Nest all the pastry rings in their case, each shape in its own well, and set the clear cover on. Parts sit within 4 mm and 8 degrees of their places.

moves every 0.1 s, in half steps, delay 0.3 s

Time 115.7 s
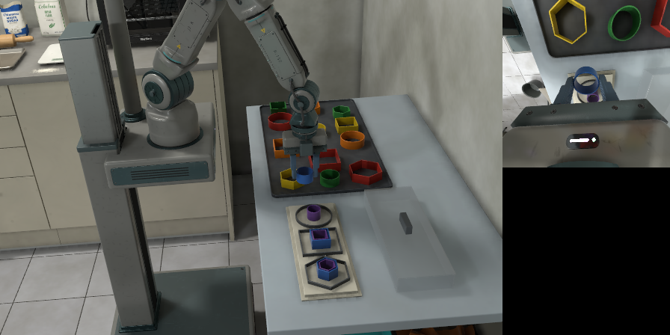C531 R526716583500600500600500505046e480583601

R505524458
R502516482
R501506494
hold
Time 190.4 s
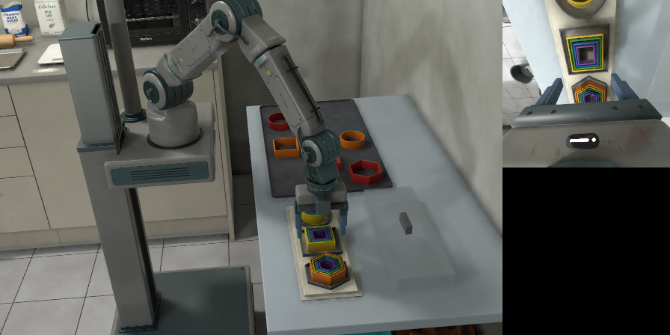C531 R530720531500600499600500504090e487601579

R489500616
R487500617
R489500616
R489500616
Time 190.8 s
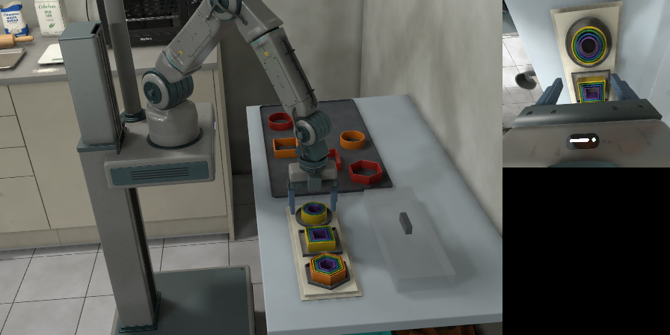C531 R527720554500600499600500504090e486592590

R489500616
R489498616
R489498616
R489500616
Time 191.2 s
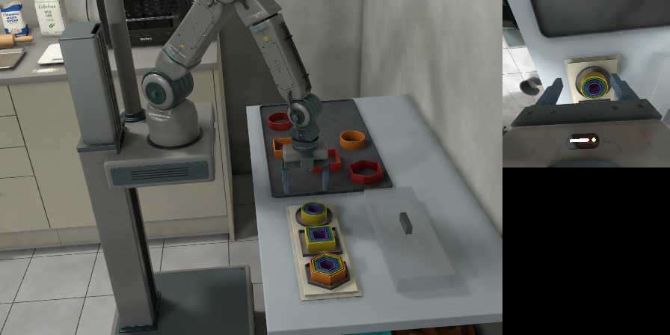C531 R525720578500600499600500504090e486586603

R489500616
R489500616
R489500616
R489500616
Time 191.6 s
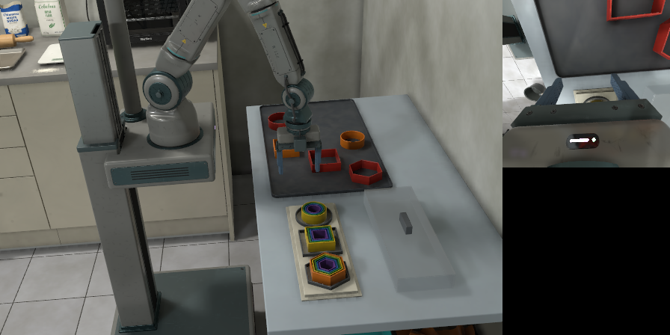C531 R522720602500600499600500504090e485583616

R489500616
R489502616
R490506613e494504559
R490512606e500508558
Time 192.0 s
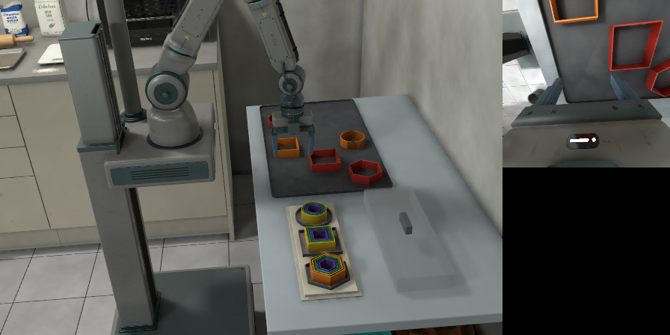C531 R520720625500600499600500504090e484581631

R492518585e508512550
R495524557e514516539
R499522530e515514519
hold
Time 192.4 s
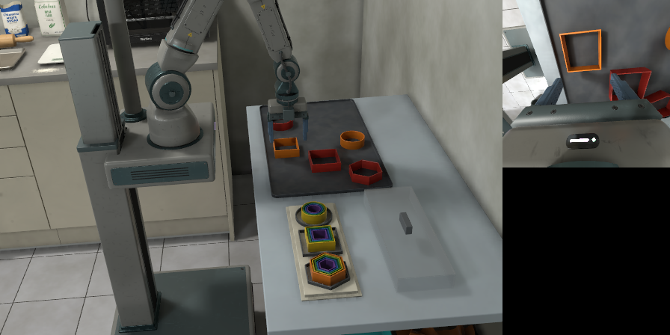C531 R517721648500600500600500504090e483581644

hold
hold
hold
R498520501
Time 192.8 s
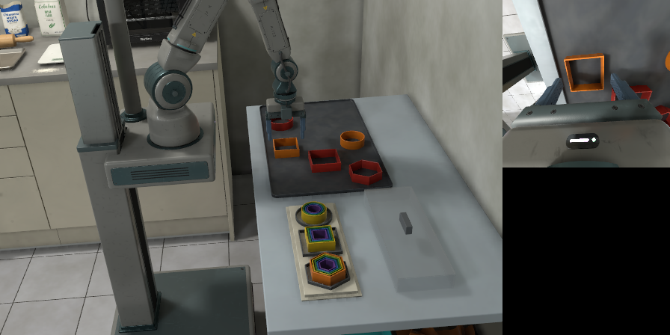C531 R516725656500600500600500504090e485584649

R497540499
R499548498
R500538500
R500522500
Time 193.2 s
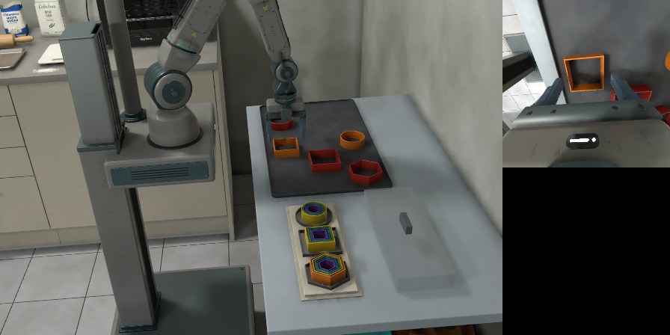C531 R516726656500600500600500504090e486585649

hold
hold
R499498498500500500483
hold
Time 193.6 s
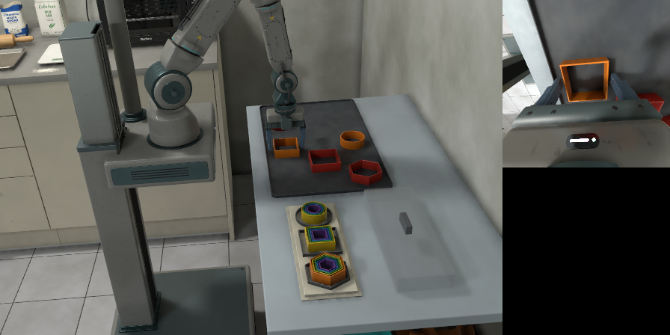C531 R516734656500600500600500504090e493590651

R500500500
hold
hold
R500500500500500500497
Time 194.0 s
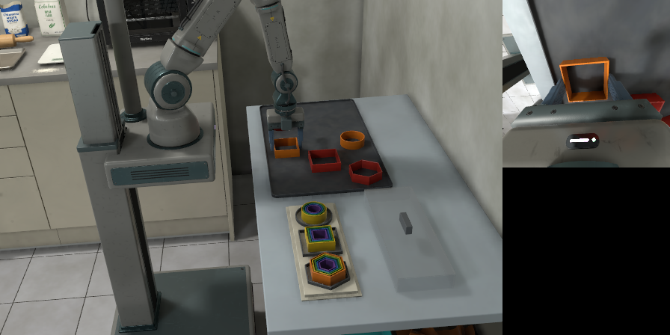C531 R516734656500600500600500504075e493590651

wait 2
R500480500
R499458498
R499438491
R501432480
R506440459
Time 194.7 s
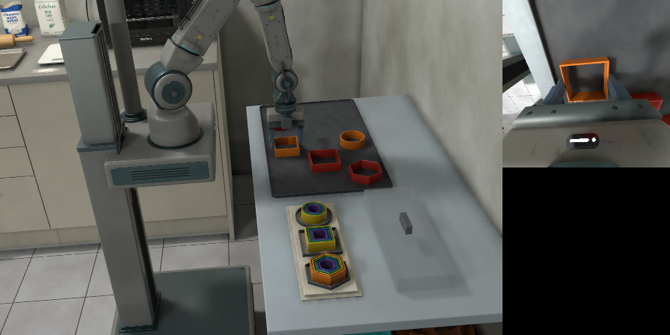C531 R516730656500600500600500504075e490587650

R507452439
R509468414
R511478398
R512490386
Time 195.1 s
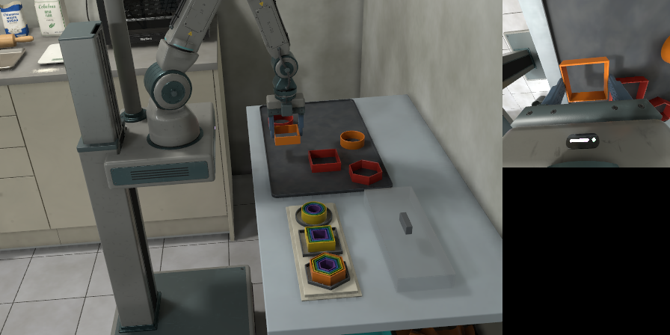C531 R517719650500600500600500504075e481581646

R513496383
R513500380
R513500380
R513500380
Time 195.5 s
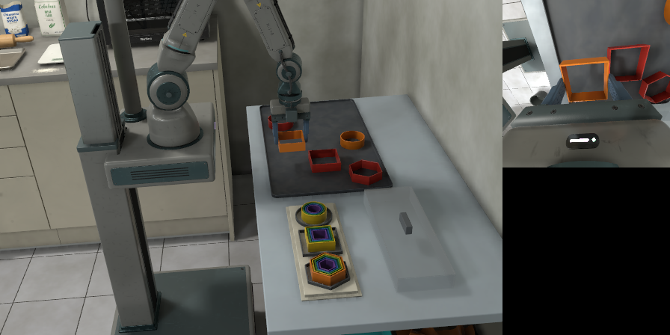C531 R519715630500600500600500504075e479578635

R514500382e510512433
R514500382
R513500380
R513500380
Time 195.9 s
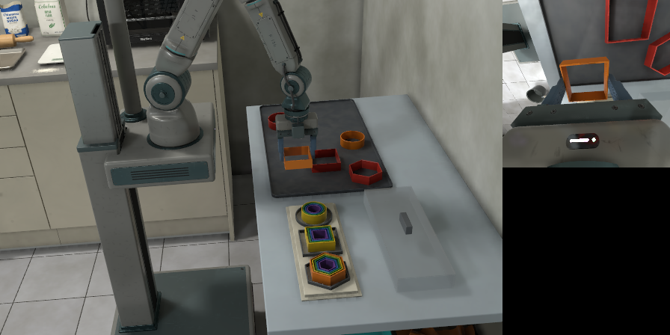C531 R522715605500600500600500504075e481580622

R514500382
R514500382
R511500381
R511502381
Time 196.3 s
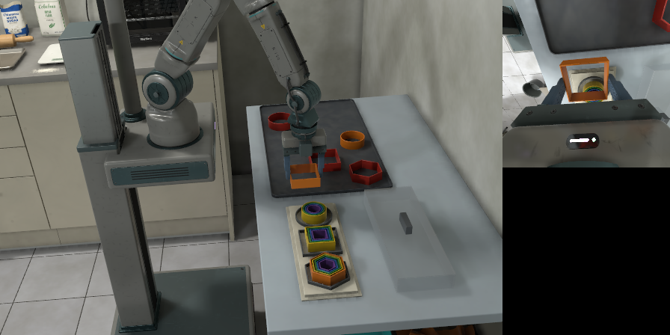C531 R525715581500600500600500504075e483583609

R513504383
R513510387
R513518397
R508526427
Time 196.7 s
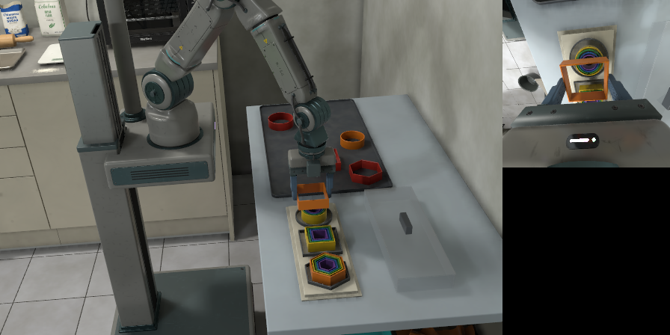C531 R528715557500600500600500504075e486589597

R505528458
R502518484
hold
hold
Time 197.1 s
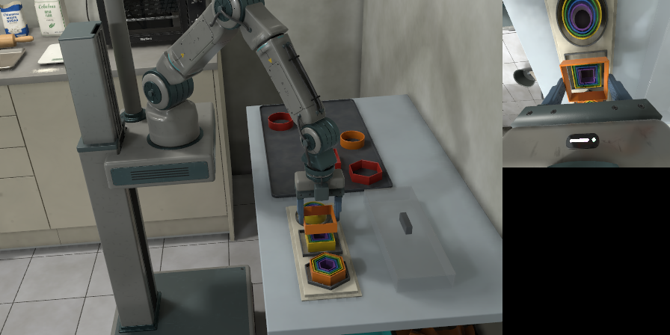C531 R530719539499600500600501504075e489597585

hold
hold
R500512500
R500522500
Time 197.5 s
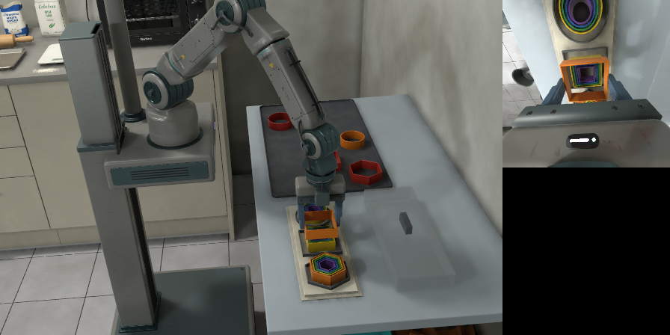C531 R531721538500600500600500504075e489599583

R500530500
R500530500
R500530500
R501528502
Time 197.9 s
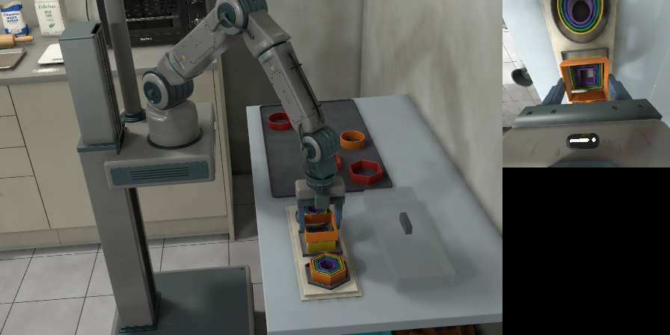C531 R531724538500600500600500504075e490600583

R501524502
R500518500
R500510500
hold
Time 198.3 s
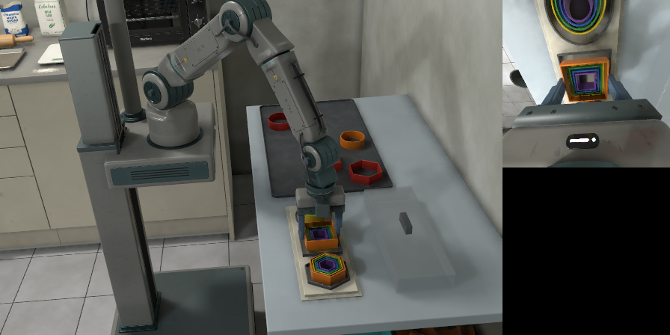C531 R531730538500600500600500504075e492604581

hold
hold
R500500500500500500509
hold
hold
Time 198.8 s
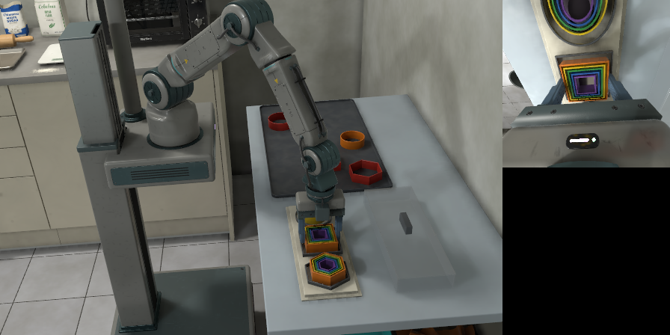C531 R531732538500600500600500504075e493605580

hold
R500496500
R500482500
R499464503
R504454517
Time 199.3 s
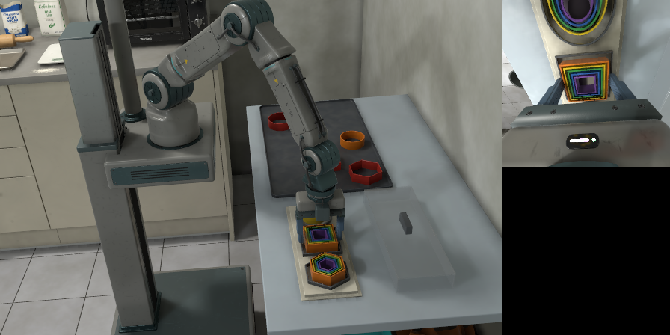C531 R531732538500600500600500504084e493605580

R512454535500500500506
R521462563e494466541
R527472583
R532484597
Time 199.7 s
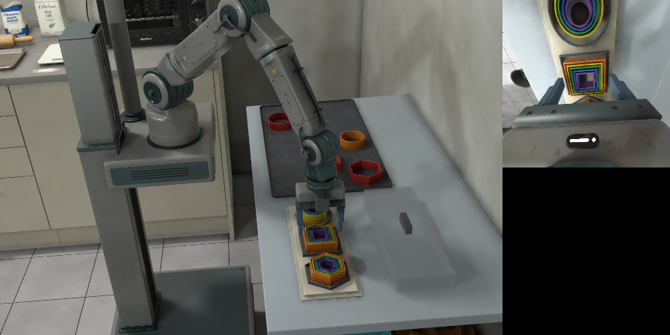C531 R532723541500600500600500504090e491600584

R535494605
R535498609
R535498609
R535500609
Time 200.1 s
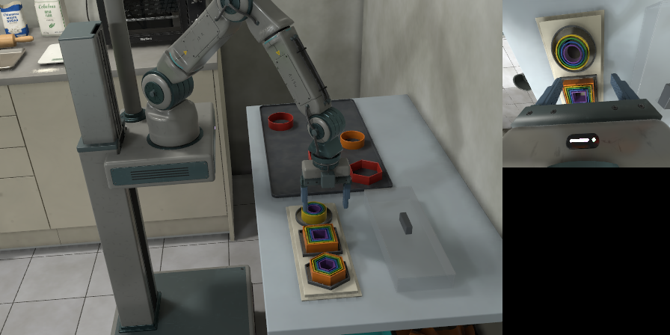C531 R537720557500600500600500504090e491595592

R535500609
R534500607
R536500606
R536500606
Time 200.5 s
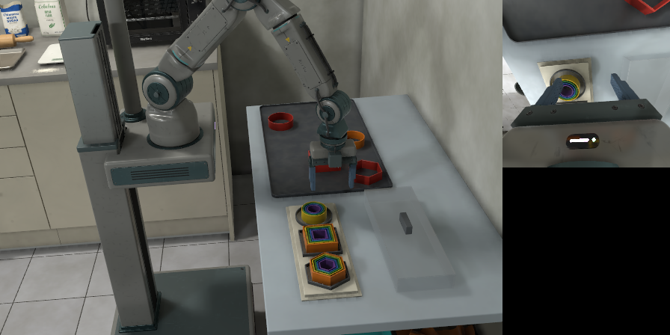C531 R543719579500600500600500504090e495593605

R537500608
R534500607
R534500607
R534500607
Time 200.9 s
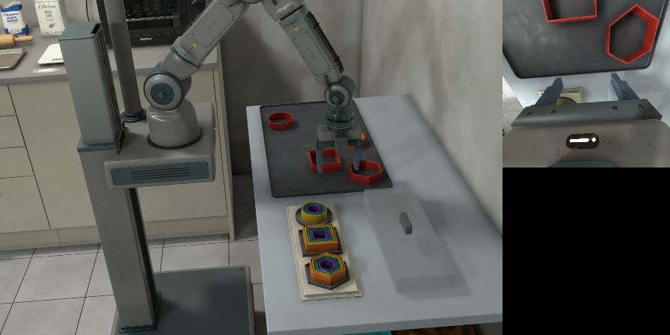C531 R550719601500600500600500504090e498592618

R535500609
R535500609e511514553
R537500608
R536502606
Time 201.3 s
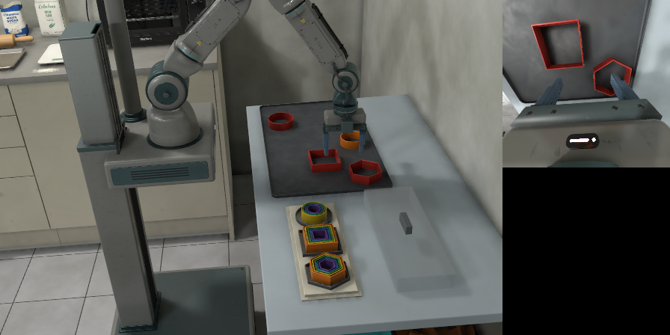C531 R557719623500600500600500504090e501594630

R535504605
R532510601
R530514591
R520522566
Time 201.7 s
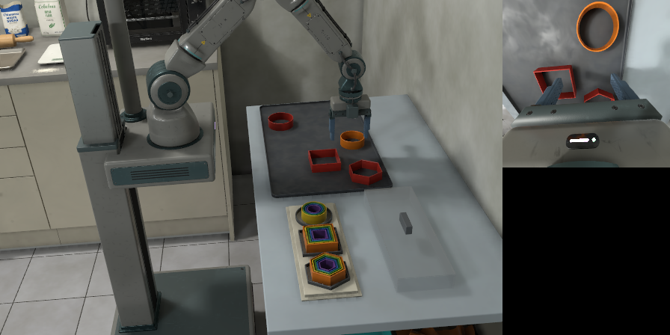C531 R564720645499600500600501504090e503597642

R511524538
R505516514
hold
hold
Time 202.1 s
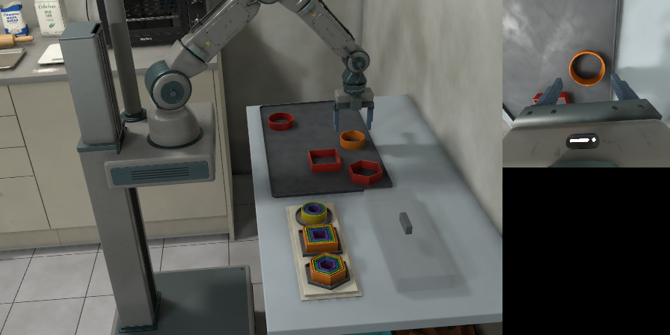C531 R569723662499600500600501504090e506603652

R500500500
hold
R500512500
R500532500
R500544500
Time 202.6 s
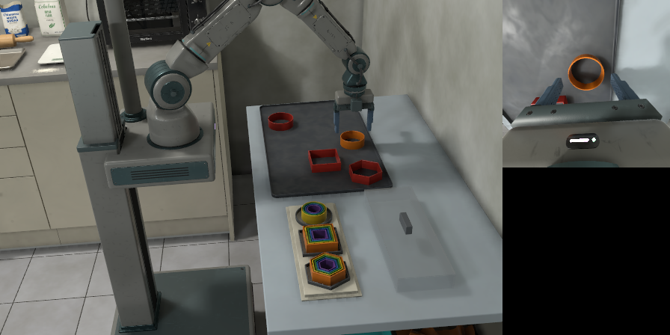C531 R569724663500600500600500504090e507605653

R500544500
R499530498
R499514498
hold
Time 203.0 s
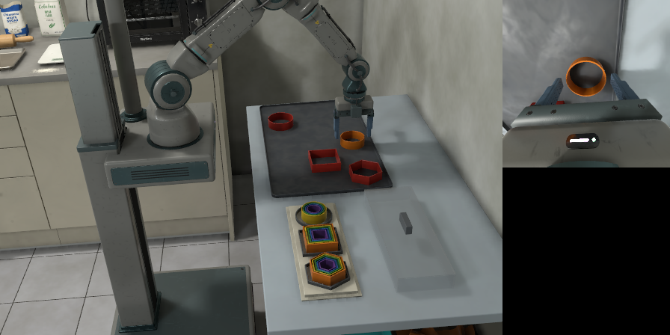C531 R569731663499600500600501504090e509608654

R500500500
R502500499500500500483
hold
R500500500
hold
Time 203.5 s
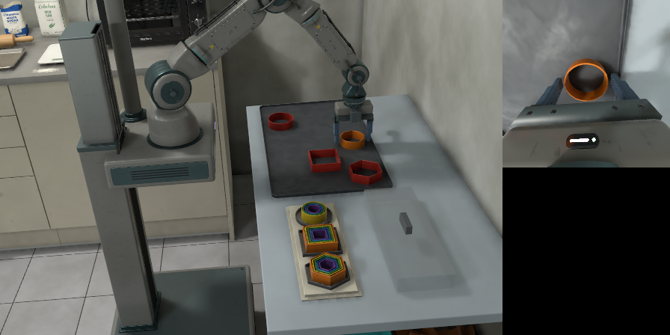C531 R569734663500600500600500504090e511610654

hold
R500500500500500500495
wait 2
R500480500
R499458498
R497438492
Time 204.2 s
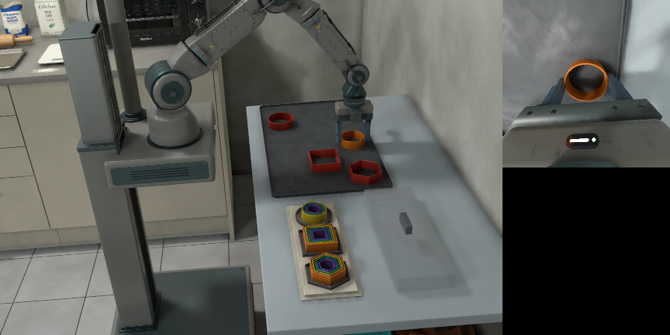C531 R569734663500600500600500504077e511610654

R492434481
R484440462
R476452444
R467466423
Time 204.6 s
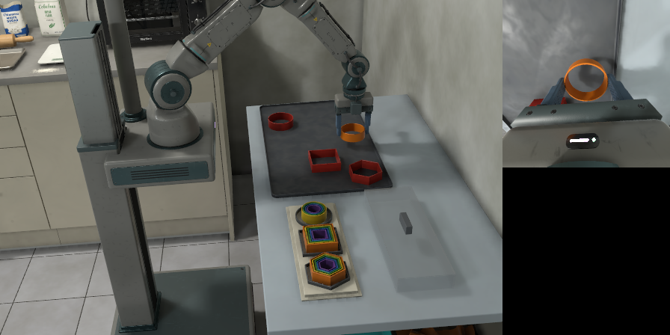C531 R569725662500600500600500504077e508606653

R462478408
R457488397
R453496392e482472437
R453500392e481476436
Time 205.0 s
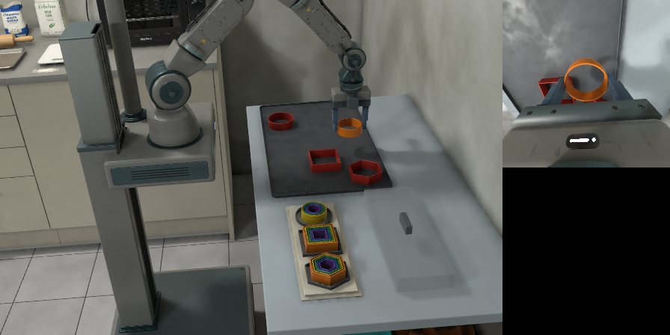C531 R564716649500600500600500504077e502597647

R453500392
R452500390
R454500389
R455500390
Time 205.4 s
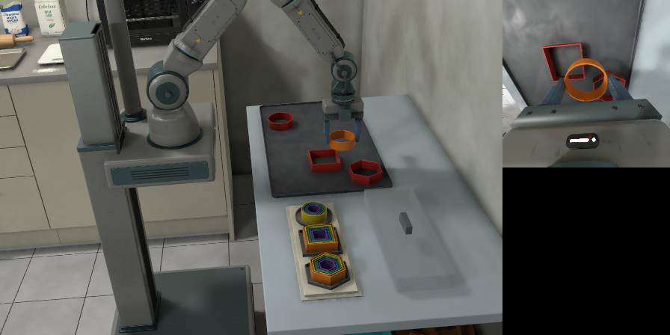C531 R555715627500600500600500504077e498591635

R455500390
R453500392
R453500392
R453500392500498500500
